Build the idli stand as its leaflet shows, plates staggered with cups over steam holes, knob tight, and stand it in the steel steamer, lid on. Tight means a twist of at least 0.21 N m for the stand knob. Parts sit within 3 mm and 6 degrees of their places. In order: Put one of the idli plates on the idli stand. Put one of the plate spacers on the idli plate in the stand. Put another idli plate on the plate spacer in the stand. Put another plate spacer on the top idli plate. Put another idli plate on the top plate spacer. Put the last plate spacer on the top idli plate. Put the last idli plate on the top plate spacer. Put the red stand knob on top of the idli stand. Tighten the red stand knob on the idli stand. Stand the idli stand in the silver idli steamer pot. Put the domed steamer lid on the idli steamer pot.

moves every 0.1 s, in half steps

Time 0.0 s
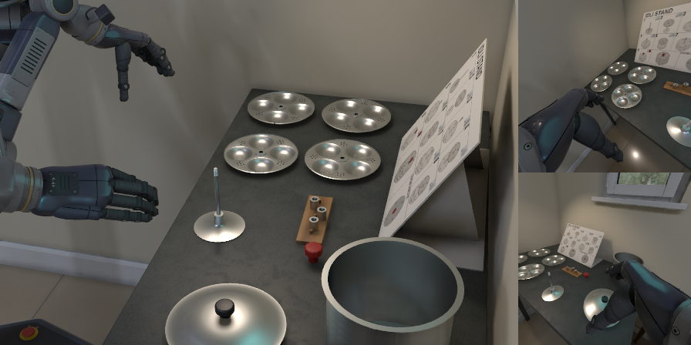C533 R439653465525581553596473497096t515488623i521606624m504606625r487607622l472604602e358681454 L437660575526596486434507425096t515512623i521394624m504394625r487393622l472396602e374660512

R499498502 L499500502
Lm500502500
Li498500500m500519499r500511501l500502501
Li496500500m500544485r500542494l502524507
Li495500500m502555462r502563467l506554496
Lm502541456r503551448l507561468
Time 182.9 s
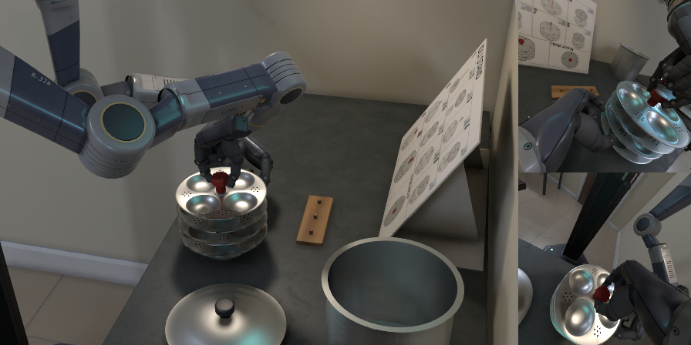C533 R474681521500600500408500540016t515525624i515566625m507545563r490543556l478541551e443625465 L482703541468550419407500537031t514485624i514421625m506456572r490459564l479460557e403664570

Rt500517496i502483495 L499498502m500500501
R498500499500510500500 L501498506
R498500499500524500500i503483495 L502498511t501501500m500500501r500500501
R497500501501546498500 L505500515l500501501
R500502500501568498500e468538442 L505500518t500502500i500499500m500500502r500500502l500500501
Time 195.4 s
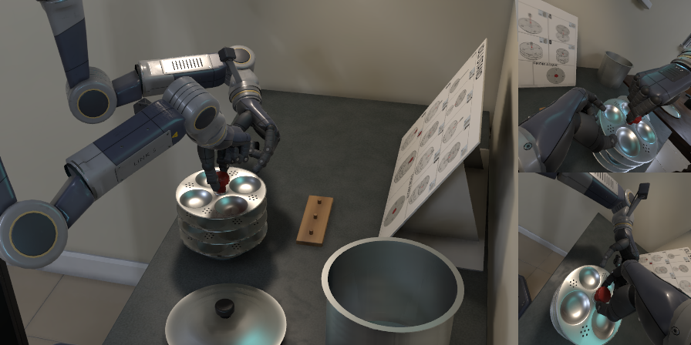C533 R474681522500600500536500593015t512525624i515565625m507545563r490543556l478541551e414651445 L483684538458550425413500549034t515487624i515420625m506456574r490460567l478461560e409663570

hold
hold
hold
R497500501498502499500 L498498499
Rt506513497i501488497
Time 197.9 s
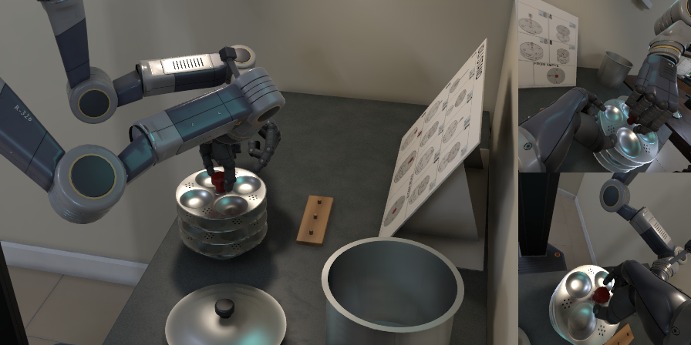C533 R474681522500600500446500584028t515517624i515576626m506544574r490540566l479539560e434636451 L484684539458550425413500549034t515487624i515420625m506456574r490460567l478461559e410663570

R498498499500452500500e535464534
R497498498500470500500
R497500498500486500500
hold
hold
hold
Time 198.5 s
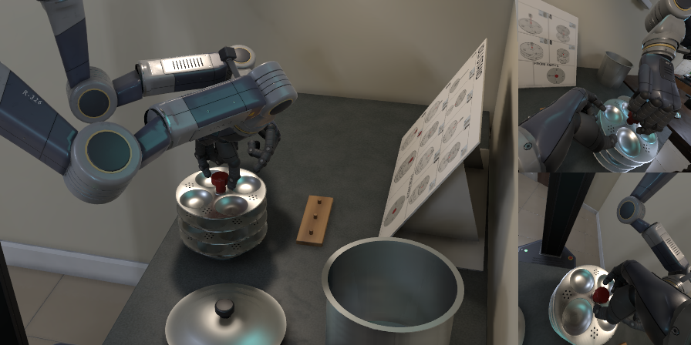C533 R473681522500600500427500568028t515517624i515576626m506544574r490540566l479539560e439631457 L484684539458550425413500549034t515487624i515420625m506456574r490460567l478461559e410663570

R499500497t501502500i500497499
R499500497500498500500t501508500i501492499m500500498r500500498l500500499
R498498496t500502500i500497500m500499500r500500499l500499500
R498498496t500507499i500493499m500500498r500500498l500500499
Rt500498500i499503500m500500501r500500501l500500501
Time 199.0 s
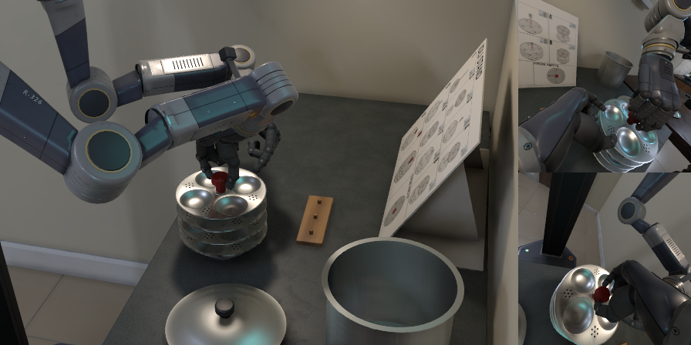C533 R474681521500600500426500567018t515523624i516569625m506543573r490540565l479539559e439630457 L484684539458550425413500549034t515487624i515420625m506456574r490460567l478461559e410663570

Rt500501501i499498501
Rt500502501i500498501
Ri500496500
Rt500505500i500494500
Rt500501500i500494500
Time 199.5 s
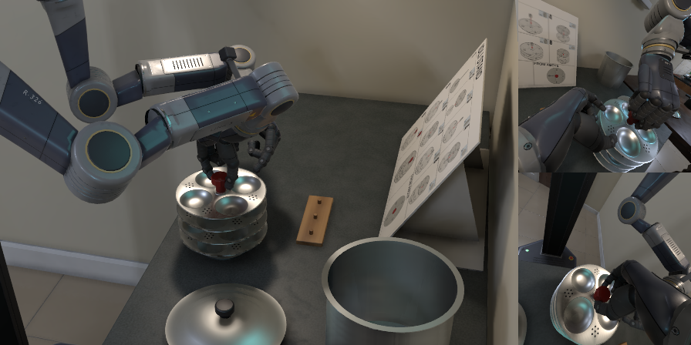C533 R474681521500600500426500567016t515524625i515568626m506543574r490540566l478539560e439630457 L484684539458550425413500549034t515487624i515420625m506456574r490460567l478461559e410663570

Rt500505499i500496499
Rt501513497i502489497m500500498r500500498l501500498
Rt502520494i503483494m500500497r500500497
Rt502521494i503481494m500500497l501500497
Rt501521494i502480493m500500497r500500497l501500497 L497502498
Rm500500497r500500497 L495504497
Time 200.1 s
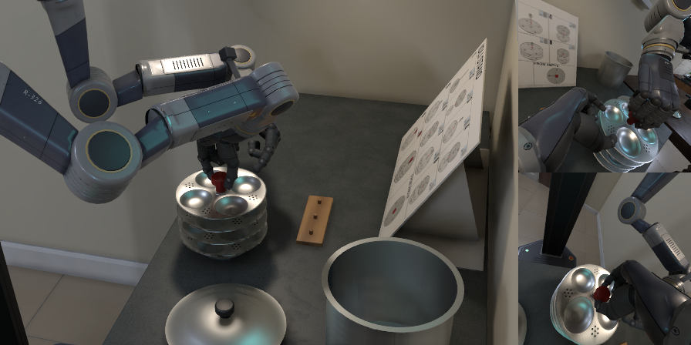C533 R474681521500600500426500567014t515526624i515566625m506544571r490540563l479539557e439630457 L484684539458550425413500549034t515487624i515420625m506456574r490460567l478461559e409663570

Rm500500497r500500497l500500498 L496506495
Rt502521494m500500497r500500497l500500498 L496508495
L498508496
Rm500500497r500501497l500501498 L497506498
R497500501 L497506498
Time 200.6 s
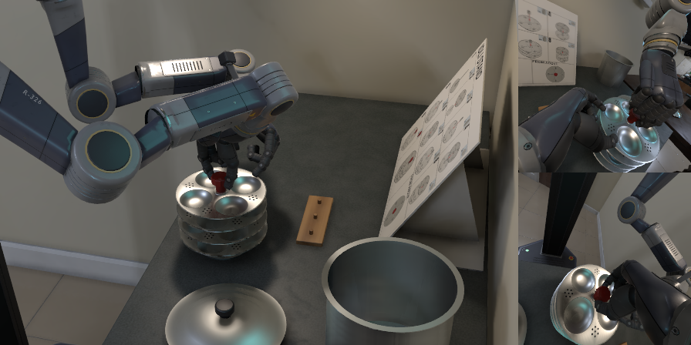C533 R474681521500600500426500567014t515526624i515566625m507544566r490540559l479540554e439630457 L483686538458550425413500549034t516487624i516420625m506456574r490460567l478461559e409663570

Rm500500497l500501498 L497506498
L497506498i499499500
R498500499m500501498r500501499l500501499 Lt497500500
hold
Li498499500
R498500499500502500500t502525492i504478492r499501499l500501499 Lt496500500
R498500499500512500500t502527491i504475491
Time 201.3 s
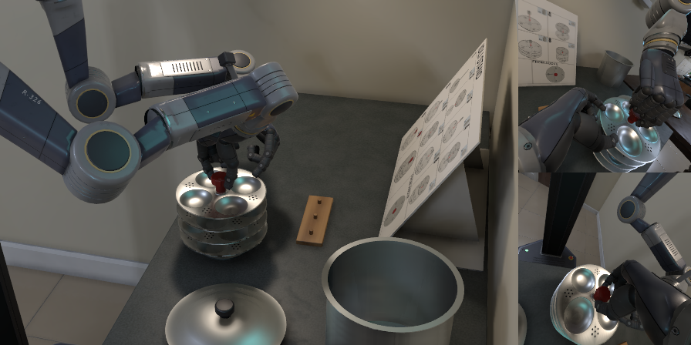C533 R474681521500600500427500568014t515526624i515566625m507545563r490542556l478542551e439631457 L483686538458550424413501549034t517487624i516420625m506456574r490460567l478461559e409663570

R498500499500526500500t503528490 L496506500t495500500
R498500499500542500500i505474490r500501500
R497500501500554500500 Lt495500500i498499500
R497500501500564500500e457534459 Lt495500500
R497500501500568500500 Lt494500500
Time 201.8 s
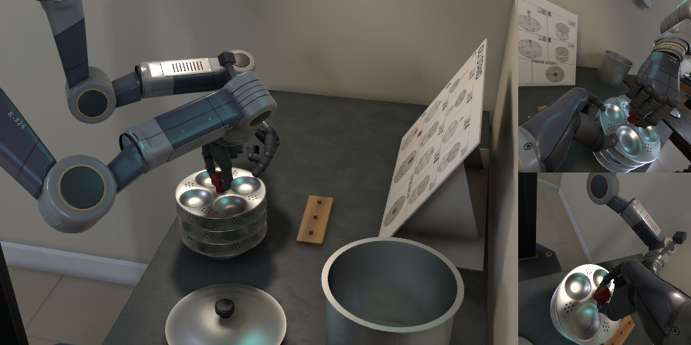C533 R474682521500600500466500594013t509527624i520565625m507545563r490543556l478542551e431638449 L483686538458550424413501549033t516486624i515420625m506456574r490460567l478461559e409663570

R497500501501568498500t510527491 L497508498
R497500501501568498500 Li498498500
R499500502500560500500t513527491 Lt494501500
R499500502500548500500
R499500502500528500500t515528491 Li498499500
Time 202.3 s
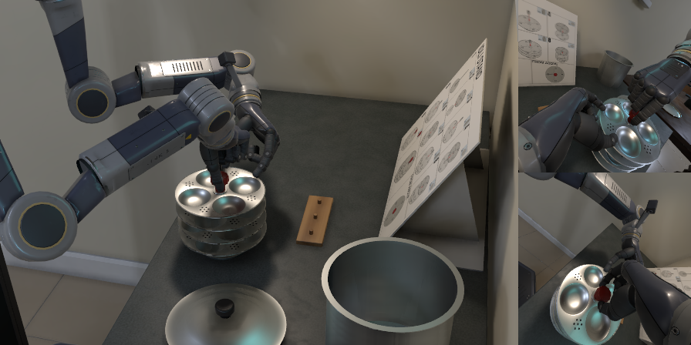C533 R473682522500600501518499598013t508527624i521565625m507545563r490543556l478542551e418647444 L483686538458550424413501549033t516486625i515419626m506456574r490460567l478461559e409663570

Lt493502500
Rt517528490
hold
R500500500500504500500t518530488i499472488
R500500500500514500500t518532487i499471487 Lt493503499i498501499
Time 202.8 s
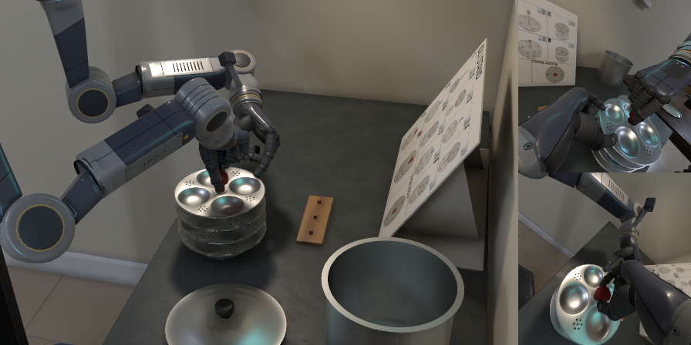C533 R473681522500600501520499598013t510527624i520565625m507545563r490543556l478542551e417648444 L483686538458550424413501549033t516485625i515418626m506456574r490460567l478461559e410663570

R500500500498524499500 L496508500
R502500497498536499500t519533487i502472488 Lt492504499
R501500498500544500500e473518502 Lt492504499i499502500
R498500499500546500500t508532488i504472489
R497500501500544500500
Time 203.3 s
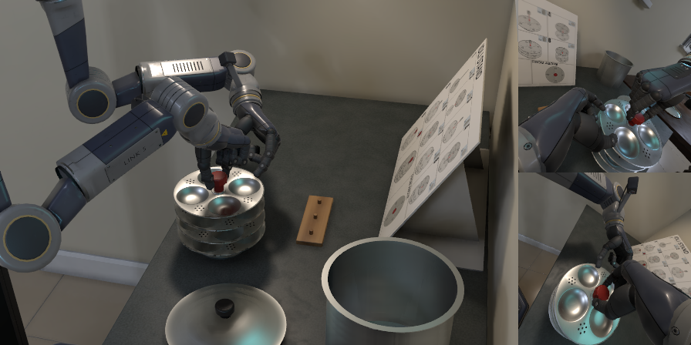C533 R473681522500600500553500585014t520527624i515566625m507545563r490543556l478542551e411652445 L484686537458550424413501549033t516486624i515419625m506456574r490460567l478461559e409663570

R499500502500536500500
R500500500500526500500 Li499502500
R500500500500516500500 Lt492504499
Lt492505499
Li499502500
Lt492505500
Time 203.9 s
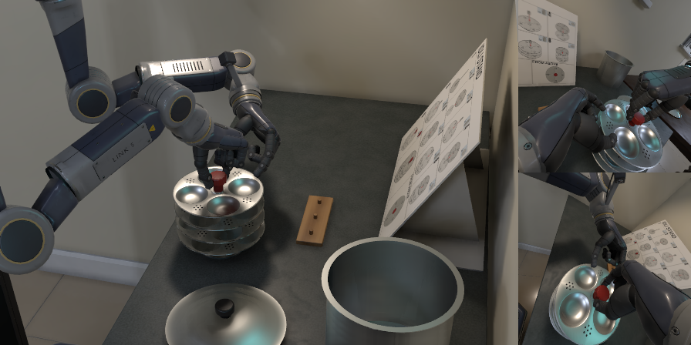C533 R473681522500600500566500575014t518526625i517566625m507545563r490543556l478542551e408655447 L484686538458550424413501549033t515486624i515419625m506456574r490460567l478461559e410663570

Li499502500
R501500498500510500500 Lt491505500
R501500498500522500500 Li499502500
R501500498498530499500 L493510500t491506500
R502500497499532497500 L492510502500502500500
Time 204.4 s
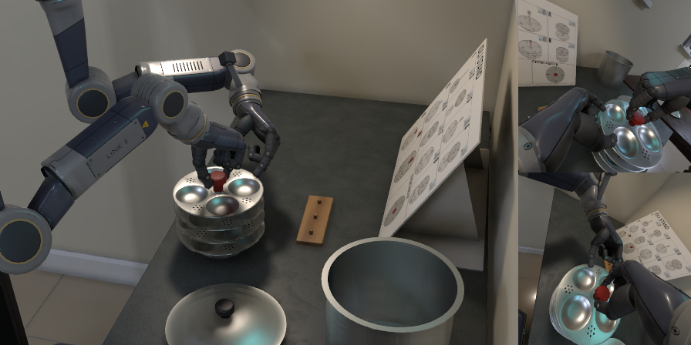C533 R473681522500600500577500564014t516526624i518566625m507545563r490543556l478542551e406656449 L483686538458550424413501549033t515486624i515420626m506456574r490460567l478461559e410663570

R502500497501532498500t510532487i503471488
R502500497500530500500
R505500496498520499500
Ri505473489
Lt490506499
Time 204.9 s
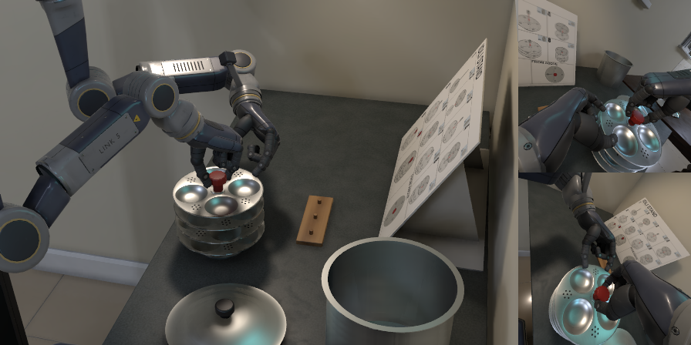C533 R473681522500600500586500551014t516526624i516565625m507545563r490543556l478542551e404657452 L483686538457549424413501550033t516486625i515420626m506456574r490460567l478461559e410663570

hold
R502500497500504500500 Li500501500
R501500498500512500500 L493510500502498501500
R501502498500520500500 L492510502502496501500t490506499i499500500
R501500498500530500500 L490508501501496498500i499500500
R501500498498536499500 L490508501501496498500
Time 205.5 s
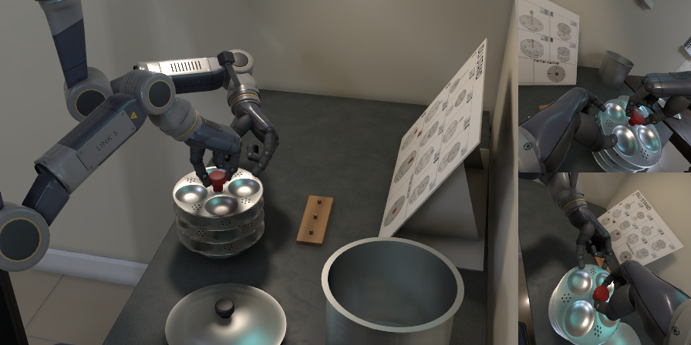C533 R473681522500600501590500543014t516525624i517565625m507545563r490543556l478542551e404658454 L483686538458550424412500548034t515487625i515420626m506456574r490460567l478461559e408663570

R501502498498536499500 L492510502500496500500
R501500498500534500500 L492510502500496500500t490505499i500500499
R501500498500530500500
R501500498500524500500 L493508500503496499500
Re513494501 L493508500
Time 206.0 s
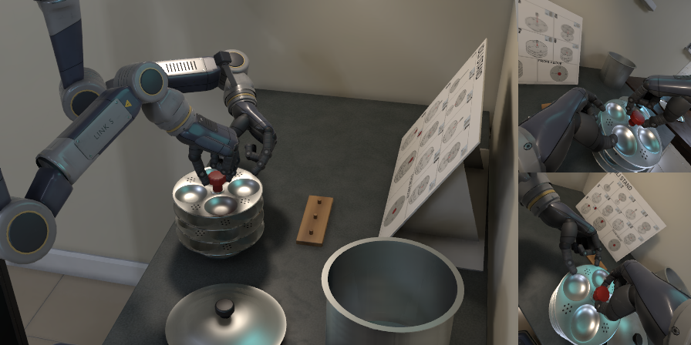C533 R473681522500600501599500514014t514525624i517565625m507545563r490543556l478542551e405658457 L483686539462550422410500544034t515487624i515420625m506456574r490460567l478461559e406664570

R504500498498506499500
Rt513534487
Lt489505499i500500501
R502500497500504500500
R502500497500512500500 L491510499500498500500
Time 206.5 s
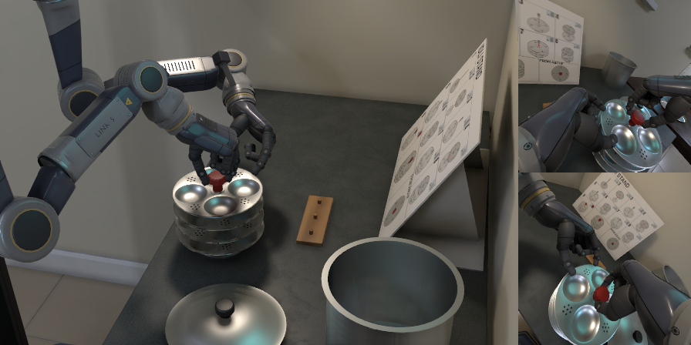C533 R473681522500600500599500512015t514525624i517564625m507545563r490543556l478542551e406658457 L482686539462550422410500544034t515487624i515420625m506456574r490460567l478461559e406664570

R501500498500520500500 L490510501
R501500498500528500500t514534487 L490510501501496498500
R502500497498532499500 L490510501501496498500
R501500498498532499500 L490510501500496500500
R501500498500526500500 L490510501500496500500
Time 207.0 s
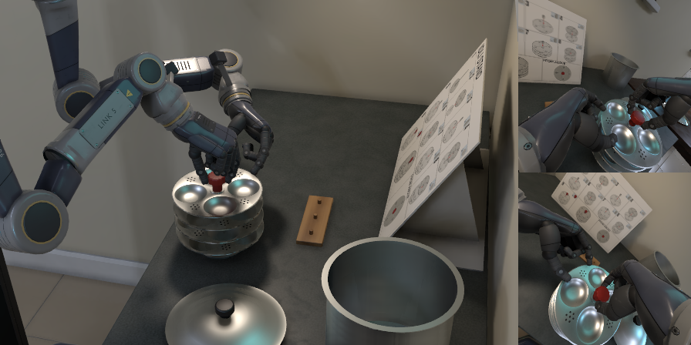C533 R473681522500600500599500489014t513525624i517564625m507545563r490543556l478542551e409657461 L482686539465550421409500540033t515486624i515420626m506456574r490460567l478461559e403664570

R502500497500516500500t516534486i503475490
hold
R503500499i501474489 Lt489507499
Rt515534486i499471487 Lt489507499
R501502503 Lt490507499i499500499
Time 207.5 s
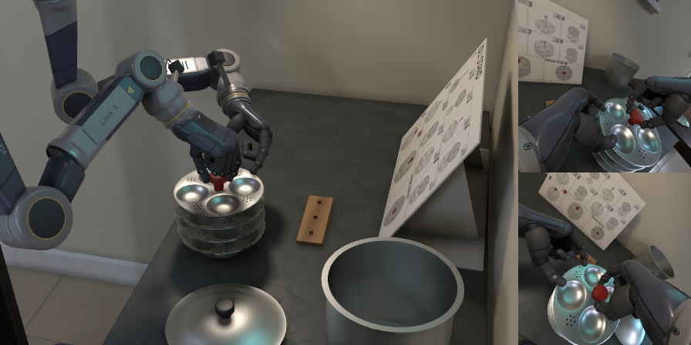C533 R473681522500600500598500482014t516526624i524564625m507545563r490543556l478542551e410656462 L482686539466550420408500539034t515487624i515420626m506456574r490460567l478461559e402664570

hold
Ri502476490
Ri504478492 Lt490508499
R501500498500498500500t515533488i503479493
R501500498500492500500t514531489i503480493
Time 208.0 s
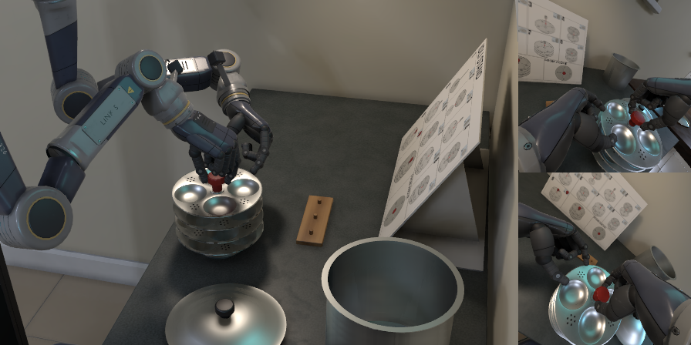C533 R473681522500600500599500483015t515524624i515564625m507545563r490543556l478542551e409657462 L482686539466549420408500539033t515486624i515420625m506456574r490460567l478461559e402664570

R502500501500486500500t514530489i503481493 Lt491509499
R502502501498480499500t513529490i503482494 L494508498
R502502501498484499500t512528491 L492504497i500500501
R501502503500492500500t509528491 L492502497
L494498498t492507500
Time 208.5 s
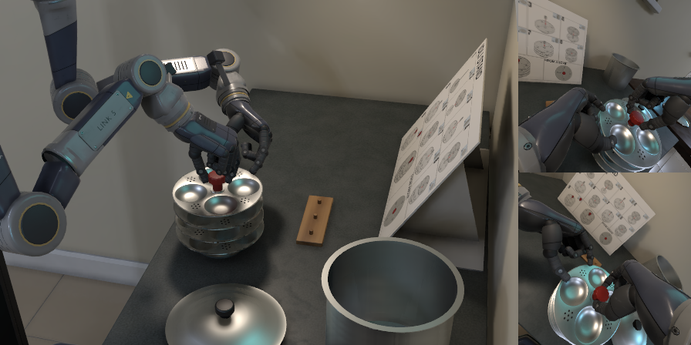C533 R473681522500600500600500497015t518524625i515564625m507545563r490543556l478542551e408657460 L481686539466550420408500539035t513488624i514420626m506456574r490460567l478461559e402664570

L494494501t494506500
Rt504514497i501491498 L498492503t495504500
Rt499500500i500499500 L500488507t497501500
R500502500500504500500t497498500i500501500 L500486507t500499500
R497502501500510500500t498497500i500502500 L501488506t505495501
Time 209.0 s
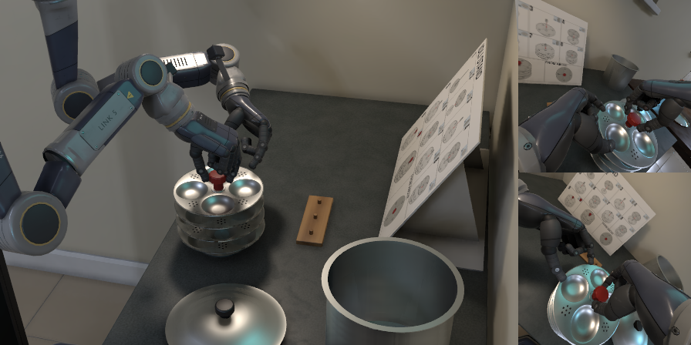C533 R474681523500600500600500496018t519522625i515565625m507545563r490543556l478542551e408657460 L481683540466550420408500539040t508493624i514420626m506456574r490460567l478461559e402664570

R497502501500514500500t499497500i500504500 L501490506t507494501
R497500501499518502500t498494500i500508500m500499503r500499502l500499501 L501494506t506495500
R497500501500516500500t498496500m500499506r500500504l501497503
R497500501500508500500t497498500i500505500r500499504l500499504
Rt498501500m500500506r500497504l501498504 L497498501
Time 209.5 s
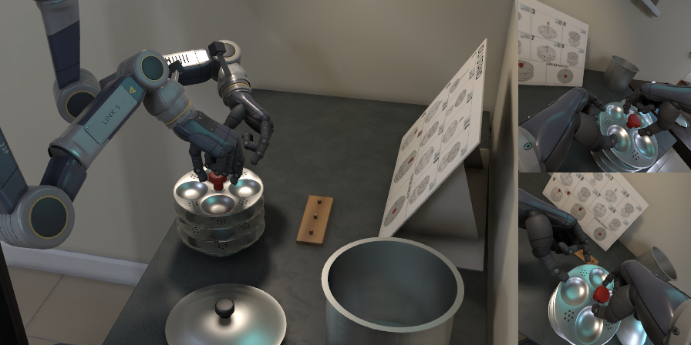C533 R474682523500600500599500484027t517517625i515573625m507544567r490543559l478540553e410657462 L482682541466550420408500540034t515487624i514420626m506456574r490460567l478461559e403664570

Ri500501500m500500506r500498504l501499506
Rr500498504l501499504
R498498499500492500500r500500502
R497496501500478500500r500500502l500500501
R496494502500468500500r500500502l500500501e491502480
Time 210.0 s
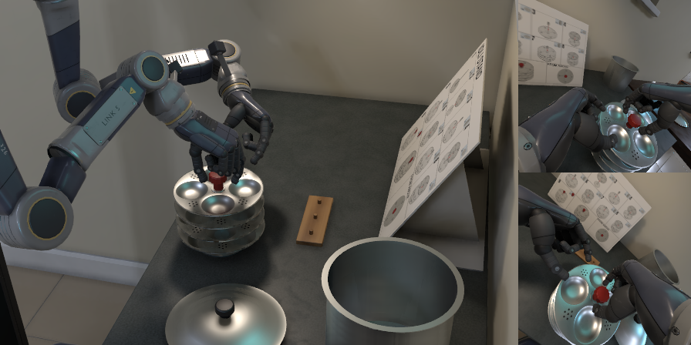C533 R474682523500600500599500488026t516518625i515575625m507543574r490540564l479539559e409657461 L482682542466550420408500540034t515487624i514420626m506456574r490460567l478461559e403664570

R496494502501466498500r500500502
R497496501501472498500
hold
R497498501
R497498501500500500500
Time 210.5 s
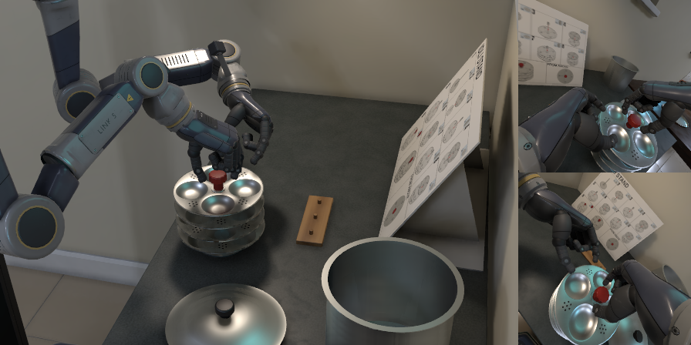C533 R473681524500600500599500510026t516518625i515575625m507543574r490540566l478539559e407657458 L482682541466550420408500540034t515487624i514420626m506456574r490460567l478461559e403664570

Rt500506500i500495500
hold
Rt500506500i500495500
Rt500505500i500495500
Rt499501500i500495500
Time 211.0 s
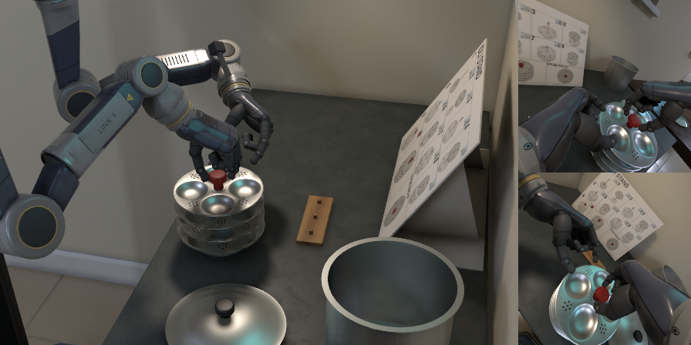C533 R473681524500600500599500510017t516524625i515569625m507543574r490540566l478539559e407657458 L482682541466550420408500540034t515487624i514420626m506456574r490460567l478461559e403664570

Ri500495500
Rt500503499i500499500
Rt501515496i502489497m500500499r500501499l500500499
Rt502526492i503478492m500500497r500500497l501500497
Rt503533488i505471488
Rm500500497r500500497l501501497
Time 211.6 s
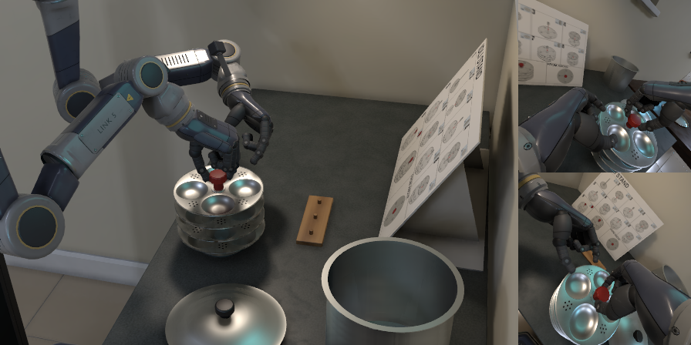C533 R473681524500600500599500510013t515526624i515565625m507544571r490540563l479539557e407657458 L482682542466550420408500540034t515487624i514420626m506456574r490460567l478461559e403664570

Rm500500497r500500497l501501497
Rm500500497r500500497
Rm500500497r500500497l500500498
hold
Ri505471488m500500497r500501497l500500498 L498496499
L499492502
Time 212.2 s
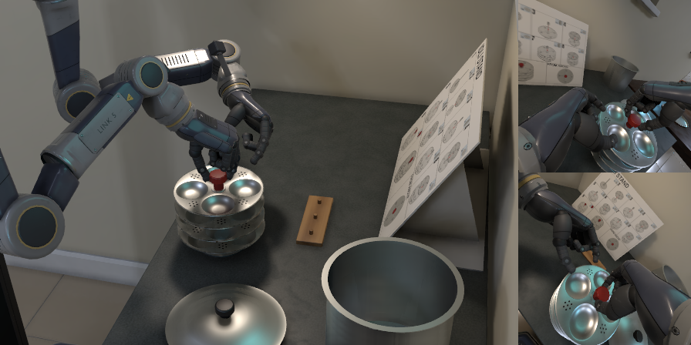C533 R473681524500600500599500510013t515526624i515566625m507544567r490540559l479540554e407657458 L482682542466550420408500540034t515487624i514420626m506456574r490460567l478461559e403664570

Ri505471488m500500497l500501498 L501488506
L505486515
R498498499m500501498r499501499l500501499 L509486527
L512486536
R499492497 L515486543503496499500
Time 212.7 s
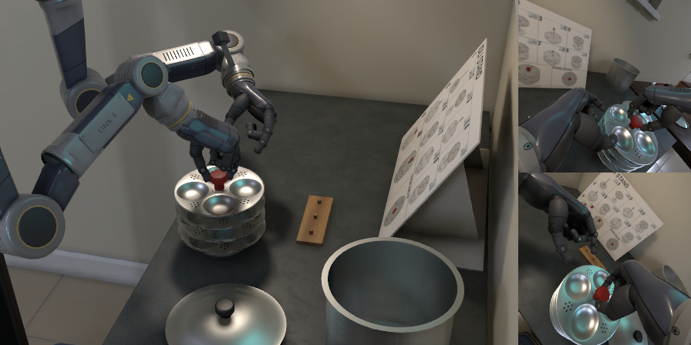C533 R473681524500600500599500510013t514527624i515566625m507545563r490542557l478541551e407657458 L484678547466550420408500539034t515487624i514420626m506456574r490460567l478461559e408663570

R503482495t505531488r500501499l500501500 L521486549506492499500
R511470490500502500500 L519488548510488499500
R519458486 L513490539512482500500
R527446479501502498500 L508494531514478500500
R537438471500504500500 L507496526516476501500
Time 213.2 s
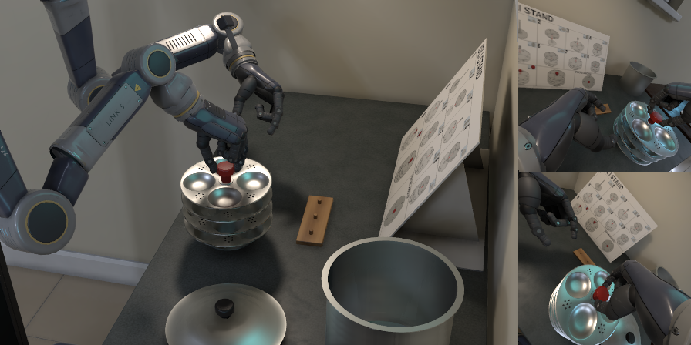C533 R478673521500600500600500509013t516527624i515566625m507545563r490542556l478542551e412655458 L490676559477557421404497526034t515487624i514420626m506456574r490460567l478461559e411663571

R550436463500504500500e551466487 L507496523517476499500
R559436459500504500500e552464486 L506496520517478499500
R565434454500506500500e551462487 L507496519516478501500
R567434450501506498500e549458486 L507496519514476500500
R568434449499506497500e547454485 L506496520515476498500
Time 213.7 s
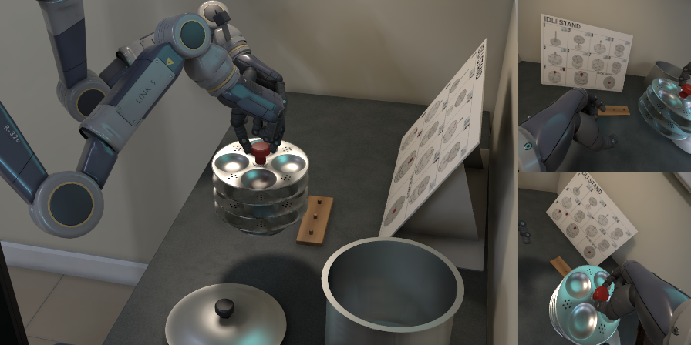C533 R495657509500600500600500504013t516527624i515566625m507545563r490542556l478542551e426645455 L493676565494569428400495503034t515487624i515420626m506456574r490460567l478461559e405664570

R567436450498506499500e547452490 L506496520517476499500
R569436451500506500500e546450491 L506496520516476501500
R569436451501508498500e543446492 L507496519516478501500
R570436450501508498500e540444492 L507498519516478501500
R569438447500506500500e538442493 L506498520514476500500
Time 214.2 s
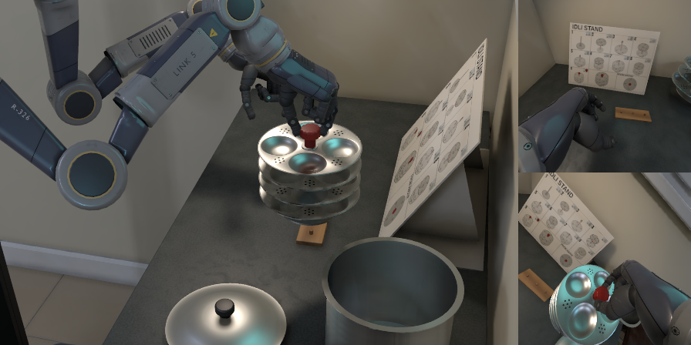C533 R512643497500600500600500498013t516527624i515566625m507545563r490542556l478542551e438631452 L496676571507578438402495483034t515487624i515420626m506456574r490460567l478461559e400664570

R569442444500506500500e535442494 L506496520515476498500
R568446441499506497500e530442493 L505496518517478499500
R564456436499506497500 L505496515514480500500
R558464430499506497500 L504496512510484499500
R550474425501508498500t502531489r500501500 L502498508507490500500
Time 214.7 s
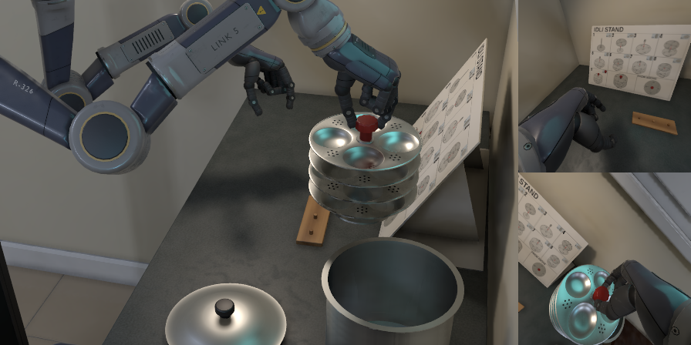C533 R533630479499600500600501492013t516527624i515566625m507545563r490542556l478542551e445616450 L499676577519586453408500462034t515487624i515420626m506456574r490460567l478461559e397664569

R539484416499508497500
R525494412499506497500
R514502411498506499500
R504508419500506500500
R495510433
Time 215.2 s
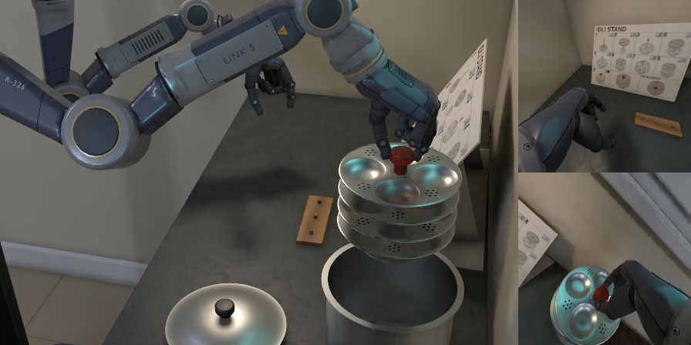C533 R541630456500600500599500486013t516527625i515566625m507545563r490543556l478542551e445612444 L500676577520587455408500460034t515487624i515420626m506456574r490460567l478461559e397664570

R491510447498504499500
R490506460
R492502476
R493500489 L497498501
R495498497
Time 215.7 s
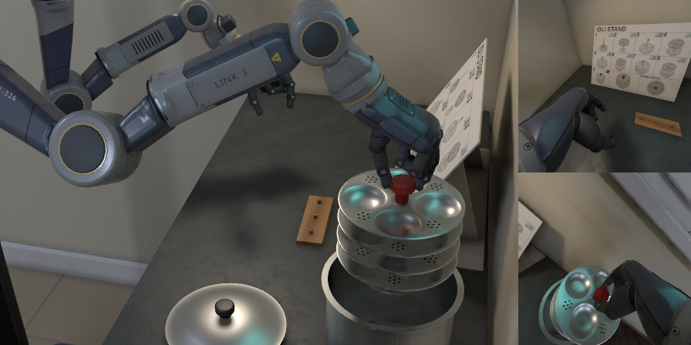C533 R539633446500600500599500484013t516527625i515566625m507545563r490543556l478542551e443614440 L500676577520587455408500460034t515487624i515420626m506456574r490460567l478461559e397664570

hold
hold
hold
hold
R496492500
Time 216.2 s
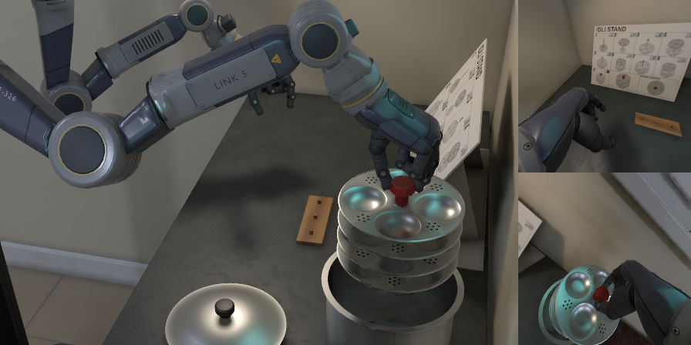C533 R539634446500600500599500484013t516527625i515566625m507545563r490543556l478542551e442615440 L500676577520587455408500460034t515487624i515420626m506456574r490460567l478461559e397664570

R494490501 L496500502
R493490503
hold
hold
hold
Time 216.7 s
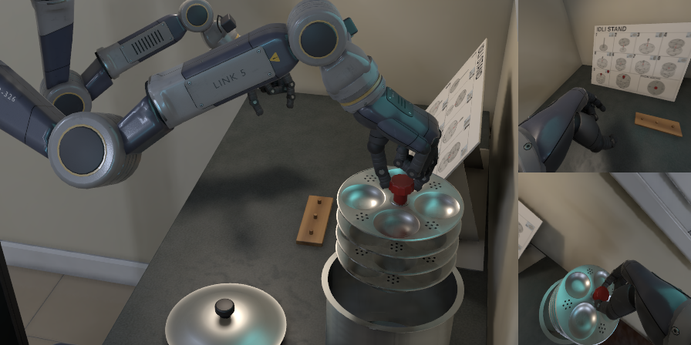C533 R539633446500600500599500484013t516527625i515566625m507545563r490543556l478542551e442615440 L499676578520587454408500460034t515487624i515420626m506456574r490460567l478461559e397664570

hold
hold
hold
hold
hold
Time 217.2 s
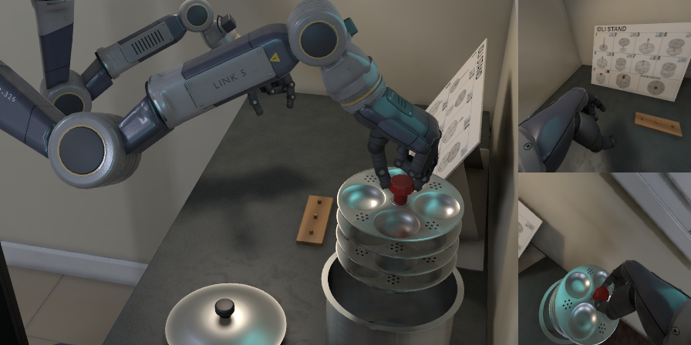C533 R539633446500600500599500484013t516527625i515566625m507545563r490543556l478542551e442615440 L499676578520587455408500460034t515487624i515420626m506456574r490460567l478461559e397664570

hold
hold
hold
hold
hold
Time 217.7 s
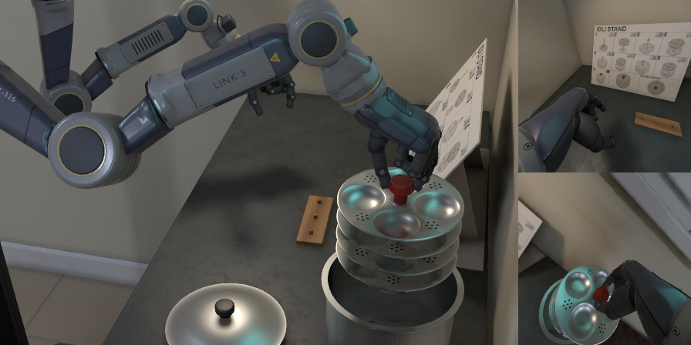C533 R539633446500600500599500484013t516527625i515566625m507545563r490543556l478542551e442615440 L499676578520587455408500460034t515487624i515420626m506456574r490460567l478461559e397664570

R496502500t501531488i505470487
R496510500
R496522500e495508497
R496530502e492512497
R497548501t509530489e489522502
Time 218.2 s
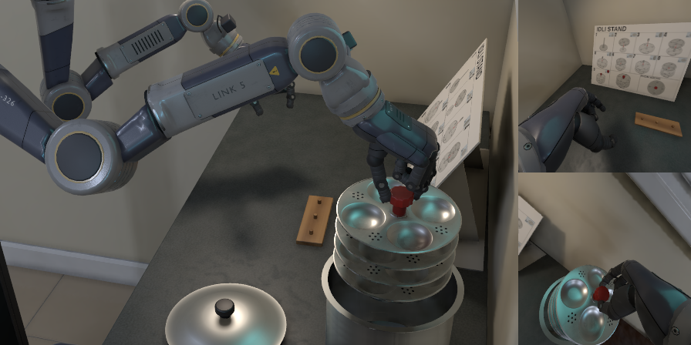C533 R539639446500600500599500484012t509528624i521565626m507545563r490543556l478542551e441617440 L499676578520587455408500460034t515487624i515420626m506456574r490460567l478461559e397664570

R497562501t512530489e486528503
R496570500
R494570501
R496570502501500498500t511530488i499470486
R496572502
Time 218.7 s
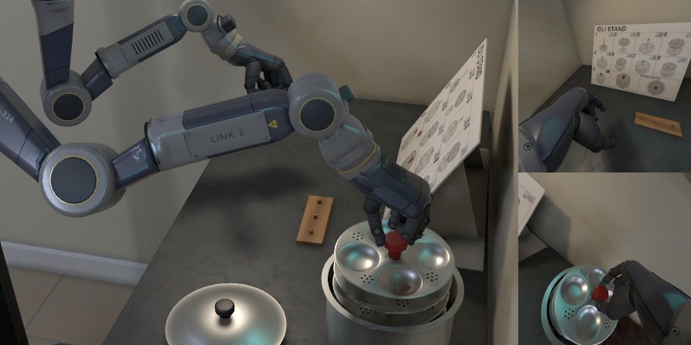C533 R539659446500600500599500484013t514527624i521565626m507545563r490543556l478542551e437626441 L499676578520587455408500460034t515487624i515420626m506456574r490460567l478461559e397664569

R497570501
R497568501
R497552501i502471487
R497532501
R496512502
